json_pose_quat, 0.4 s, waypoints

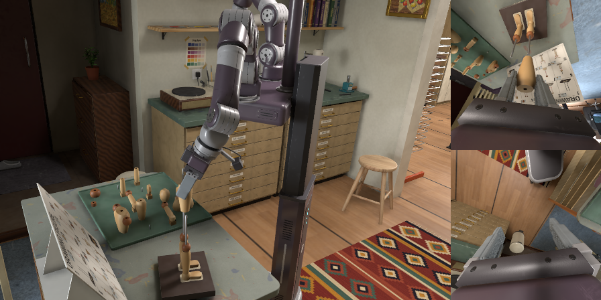R 305 -276 359, 0 0 -100, 0 100 0, 94. L 37 659 319, 41 9 -91, -20 98 0, 38. Base. Camera -376 1427 799, 34 -86 -39, -92 -38 4
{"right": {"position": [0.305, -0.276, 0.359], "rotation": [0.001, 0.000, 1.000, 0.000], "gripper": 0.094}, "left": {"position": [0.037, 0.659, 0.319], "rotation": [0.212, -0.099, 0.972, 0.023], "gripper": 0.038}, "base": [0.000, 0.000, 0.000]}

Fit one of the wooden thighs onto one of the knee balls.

{"right": {"rotation": [0.001, 0.000, 1.000, 0.001]}, "left": {"position": [0.035, 0.657, 0.313], "rotation": [0.217, -0.103, 0.971, 0.024], "gripper": 0.033}}
